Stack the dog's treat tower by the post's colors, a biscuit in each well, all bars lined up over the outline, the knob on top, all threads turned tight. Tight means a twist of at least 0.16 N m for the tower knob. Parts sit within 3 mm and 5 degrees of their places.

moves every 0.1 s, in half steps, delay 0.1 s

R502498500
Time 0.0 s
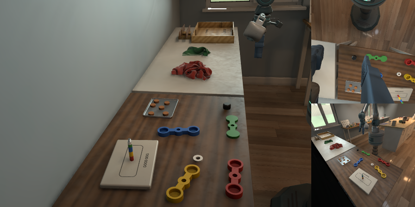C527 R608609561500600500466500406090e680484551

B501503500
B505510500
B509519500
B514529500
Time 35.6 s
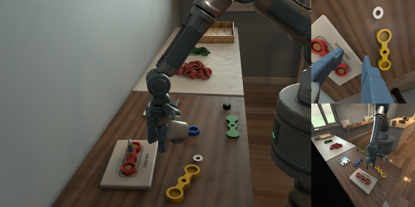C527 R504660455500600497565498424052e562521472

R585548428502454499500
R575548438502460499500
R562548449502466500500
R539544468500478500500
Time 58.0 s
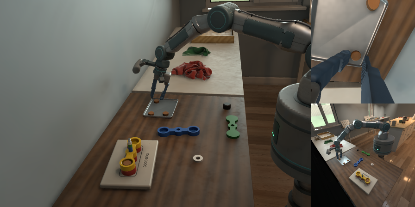C527 R487675607471596504405471515036e567563552

R501520496
R502510499
hold
hold
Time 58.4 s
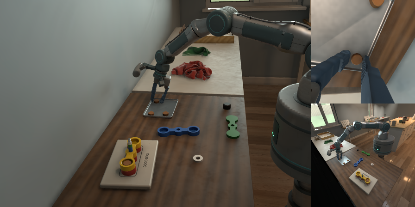C527 R487678607471596504405471515036e566565552

hold
R501498496500500500489
hold
hold
hold
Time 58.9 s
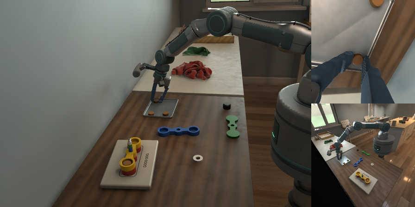C527 R486679607471596504405471515028e566565552

R503488497
R503474497500498500496
R498464481502492500500
R494462455502482499500
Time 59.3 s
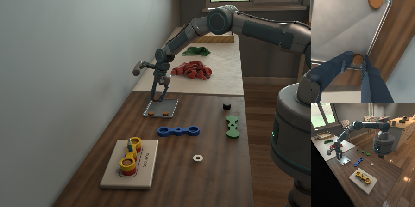C527 R486675606471596504405471513028e567561552

R490462423503472495500
R485464400504462493500
R485468385504458493500
R484472381504456493500
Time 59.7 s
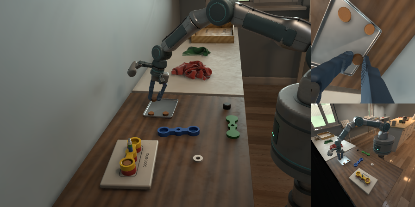C527 R483668587474597500404475487028e564550543

R484474381504454493500
R482476380501454494500
R482478380501456494500
R484478381501456494500
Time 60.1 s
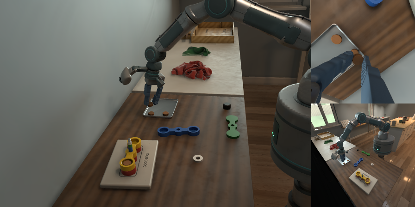C527 R479663562480598495413480456028e560542530

R484480379501454494500
R484482379501454494500
R484484381501454494500
R484484381501454496500
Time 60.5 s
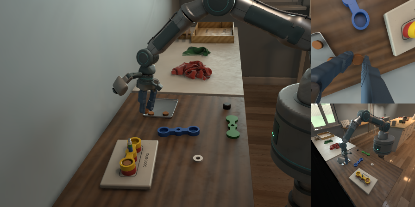C527 R475660534487599491435485426028e556538518

R484486381501456496500
R484486381501456496500
R483488383501454496500
R485492383501454496500
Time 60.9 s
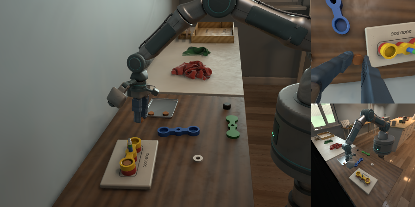C527 R471658512492599490459488410028e552537504

R488498390501458496500
R489502403501462496500
R491510428499472498500
R496518456499482498500
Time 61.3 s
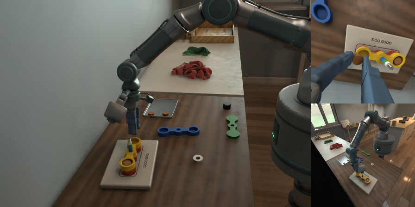C527 R468659490498599490486489402028e549542493

R500518482498492500500
R501508496
hold
hold
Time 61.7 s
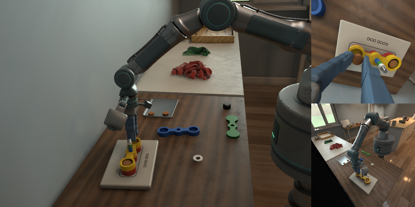C527 R468662488499599489488489401028e548544492

hold
hold
R503498503
R505498505
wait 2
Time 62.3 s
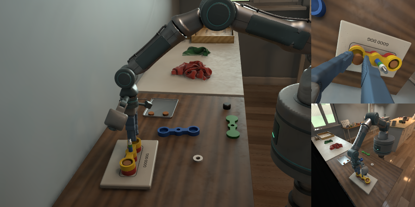C527 R468662489499599489488489401028e548544492

hold
R504506499
R506514499502498500500
R506518499
R504514501
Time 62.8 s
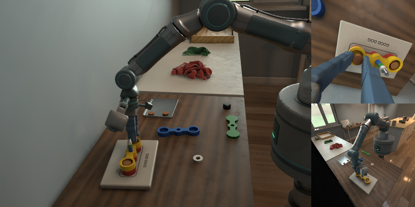C527 R469665489499599490489490401028e547545492

R504508501
hold
hold
R502498500500500500510
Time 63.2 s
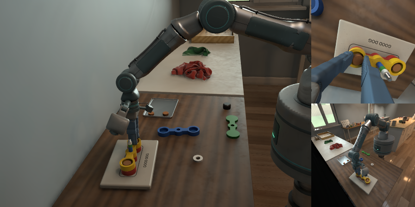C527 R469666489499599490489490401028e547546492

hold
hold
hold
R503492503
R503482503500500500493
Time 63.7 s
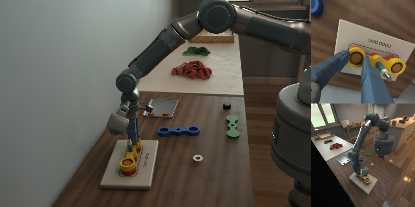C527 R469666489499600490489490401038e547546492

R504478501
R502484500
hold
hold
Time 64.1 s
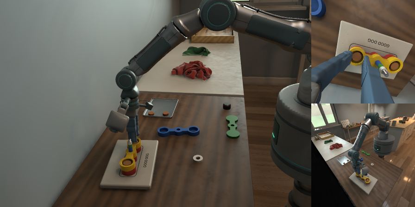C527 R469663489499600490489490401030e548544492

hold
R504496501
hold
hold
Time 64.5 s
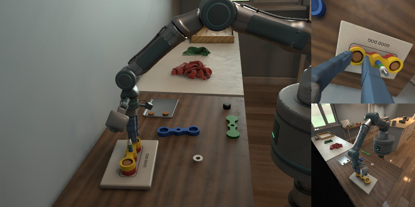C527 R469663489499600490489490401030e548544492

hold
R509484506500500500522
R521472513
R546472532502498500500
R566484549504496501500
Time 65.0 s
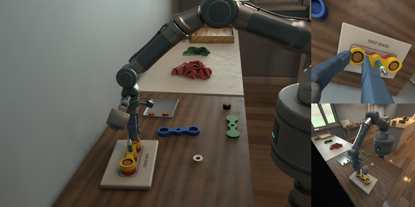C527 R472660491499600490489490401051e551538493

R582496561504496501500
R591504565506496499500
R595512566506496499500
R593518566506496499500
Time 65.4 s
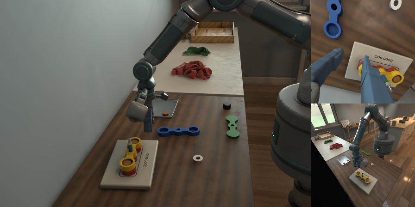C527 R489660503498600494492494400052e558527500

R591524565507496498500
R589528565507496498500
R582534559505496497500
R571540548505498497500
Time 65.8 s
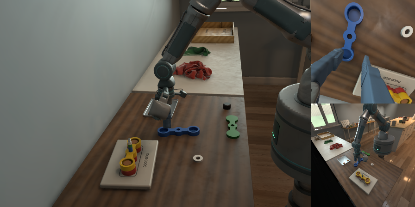C527 R510667518499600498496498400052e562523507

R544542529
R520538511502498499500
R505522503
hold
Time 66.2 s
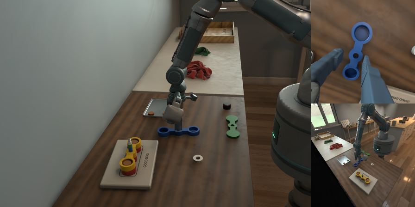C527 R516674522500600500497500400052e560527510

hold
hold
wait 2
R500498498
hold
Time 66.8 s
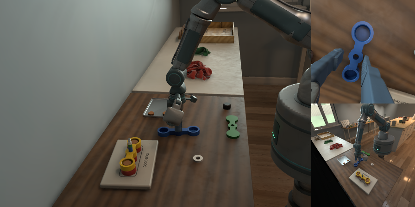C527 R515675522500600500497500400052e560527510

hold
hold
R502512499
R504526499
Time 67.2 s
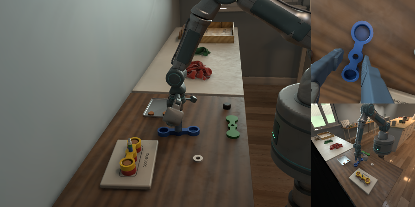C527 R516677522500600500497500400052e559528510

R504532501
R502526500
R502514499
hold
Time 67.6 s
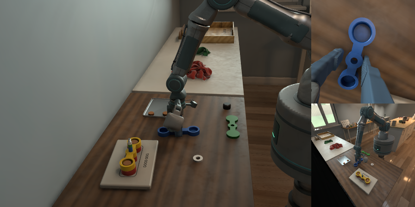C527 R516681522500600500497500400052e557532511

hold
hold
R502498500500502500483
hold
hold
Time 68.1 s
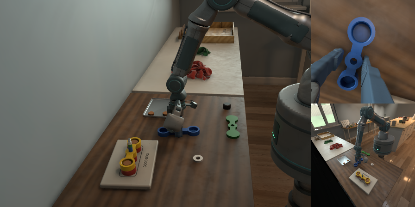C527 R516682522500600500496500400048e557532511

hold
hold
hold
R502494500500500500492
R500484500
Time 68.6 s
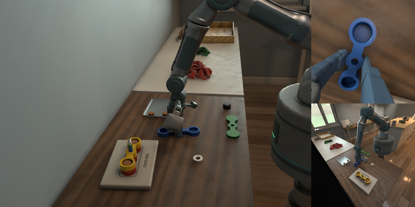C527 R516682522500600500496500400041e557532511

R499470498500502502500
R487456487500514502500
R471448475500530500500
R451444457500546498500
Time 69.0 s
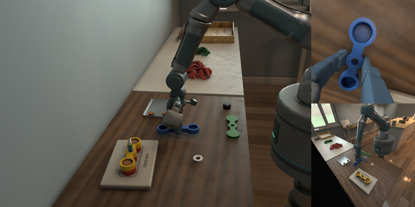C527 R514675521499600499488499401041e559527508

R436442443500558500500
R429442437500564500500
R425444435500568500500
R423446434500570502500
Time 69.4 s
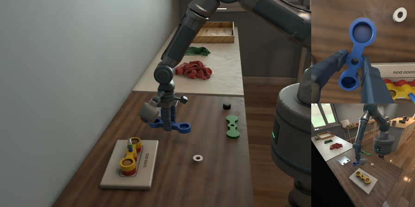C527 R500664509501600500448500415041e558525499

R423450434501570502500
R423452434501568502500
R422456432500568502500
R422460432500570502500
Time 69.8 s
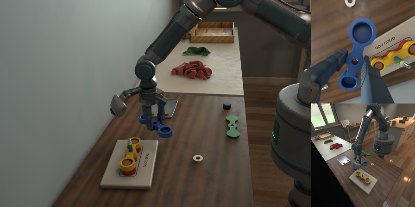C527 R481653493500600500410501457041e555529490

R423464434500568502500
R432472440500562502500
R442482451500552502500
R461500466500536502500
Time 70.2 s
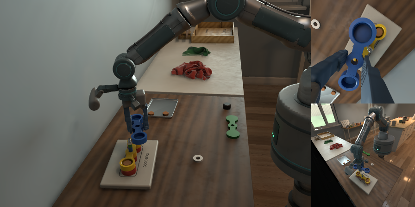C527 R467647481501600500400501497041e550539484

R480512481500522502500
R495512495
hold
R504496501500500500500
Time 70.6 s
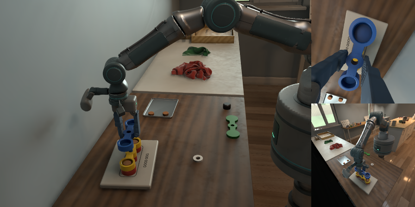C527 R462650477500600500401500511041e548543482

R502496500
hold
R504500501
R504514501
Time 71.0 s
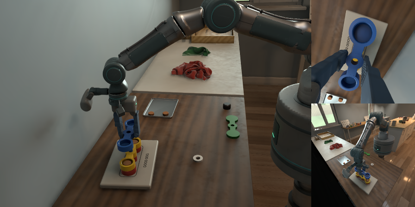C527 R462650477500600500401500511041e548543482

R502528500
R500532500
R502526500
R504530501
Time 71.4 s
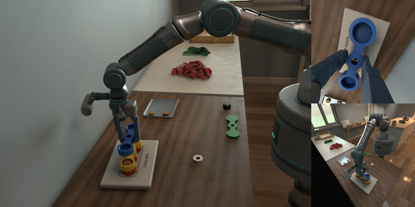C527 R462656477500600500401500511041e546547482

R504538501
R502540500
R502534500
R504518501
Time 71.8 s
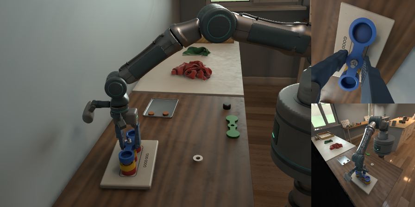C527 R462664477500600500401500511041e545553482

hold
hold
hold
hold
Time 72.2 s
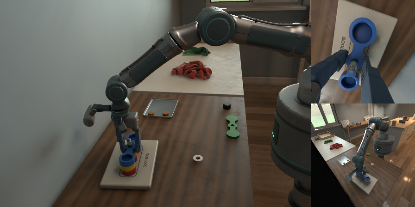C527 R462666477500600500401500511041e545553482

hold
R503496503
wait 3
R504498501500500500510
R504498501500500500506
hold
hold
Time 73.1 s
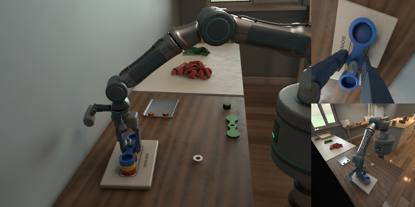C527 R462666477500600500401500511047e544553482

hold
hold
R502490500
R500478502
R502464511500500502500
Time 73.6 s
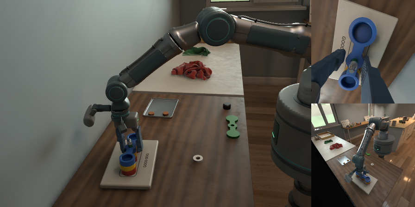C527 R462664477500600500401500511047e545552482

R506458526499498504500
R512462552497496505500
R519474583495494505500
R522488604494494507500
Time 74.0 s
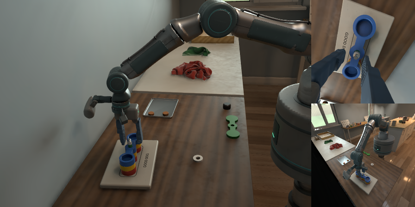C527 R463658485497600499400498509047e548544488

R523494610496494509500
R525498609498494510500
R525502609498492510500
R525504611498492510500
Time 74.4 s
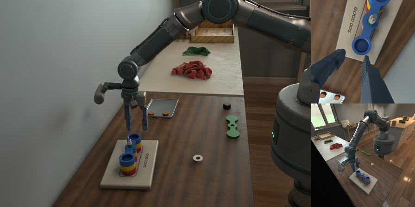C527 R468657508491599495400491504047e552538502

R525506611500494510500
R523508608502494511500
R523510608502494509500
R523512608502494509500
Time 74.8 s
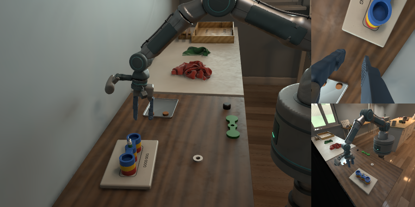C527 R472659531484599494401484499047e555537515

R525514609502494511500
R526516607503494511500
R524518607503494511500
R521522602504494509500
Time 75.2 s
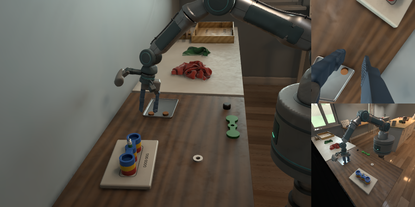C527 R478664557476597495403476493047e559540528

R519526593506494510500
R515532567504496507500
R510534535503498505500
R503526511
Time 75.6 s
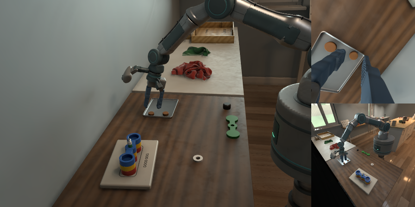C527 R480670572472596496405471490047e561547537

R502512499
hold
R502496499
hold
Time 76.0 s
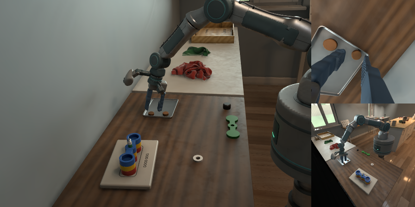C527 R480672572471596497405471489047e561548537

hold
hold
R499496494
hold
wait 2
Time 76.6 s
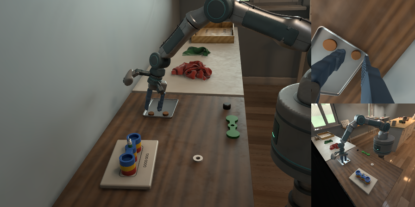C527 R480672572471596497405471490047e561548537

R500510498500500500488
R500522498
R501528496
R500524498
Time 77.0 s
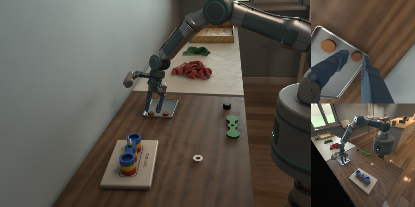C527 R480677572471596497405471490035e560551538

R500512498
hold
hold
R503498497500500500489
hold
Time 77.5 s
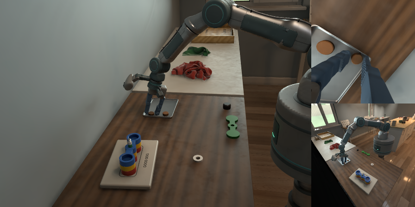C527 R480678572471596497405471490035e559553538

hold
hold
R502494499
R503482497500500500496
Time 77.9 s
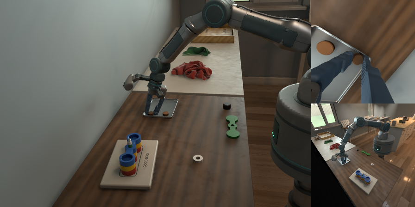C527 R480678572471596496405471490028e559553538

R500468492500498500500
R497456470502490500500
R493452445502482499500
R491452418503474495500
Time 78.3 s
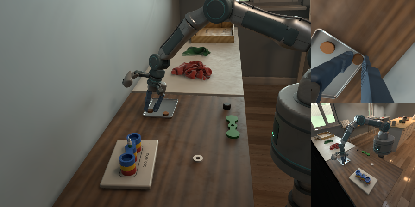C527 R479671566471596496406471483028e560546534

R491452403503468495500
R488454396503466495500
R489458394503466495500
R487460394503466497500
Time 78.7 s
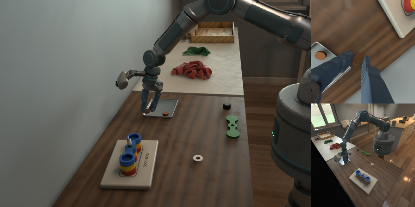C527 R477662545477597493412476460028e558537522

R489462394503466497500
R489464394503466497500
R489466394503466495500
R489468394501466494500
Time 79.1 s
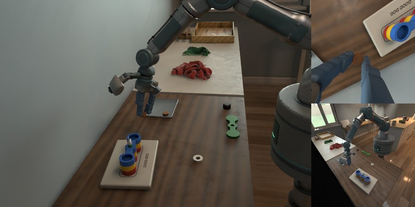C527 R473654520483598490426481436028e557532510

R487470394501466496500
R487470394501466496500
R489472392503464497500
R489476392503464497500
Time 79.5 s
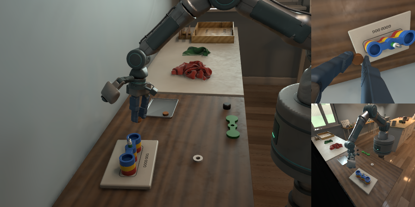C527 R471649500488599489442484420028e555530498

R489480392501464496500
R489484392501466496500
R489488392500466498500
R489496392502464499500
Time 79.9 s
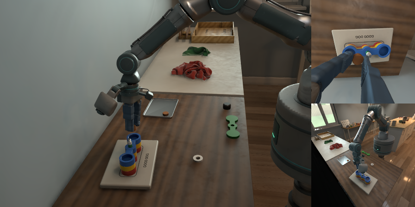C527 R467646474494599488467487407028e553532486

R490506395503464497500
R492522407501470496500
R493536428500476498500
R497542460500484500500
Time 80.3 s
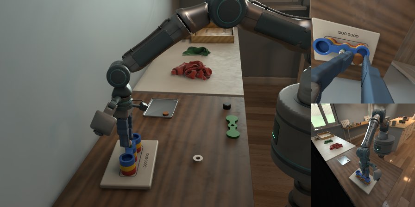C527 R465651457499599490485490402028e549542475

R500538484500492502500
R502520499498496501500
R504504501
R504496501500500500500
